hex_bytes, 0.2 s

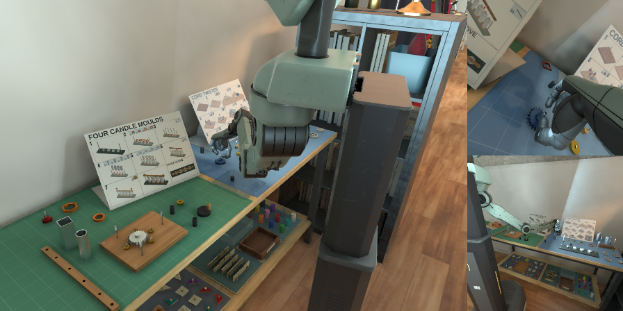R -39 788 1452, 0 100 0, -71 0 70, 13, tips 22 34 129, 23 79 130, 8 52 89, -13 49 79. Base. Camera 821, 1 47 88, 100 -3 0

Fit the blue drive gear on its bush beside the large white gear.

8027FD89C800800800E24800800800800800800800800800800800800800800800
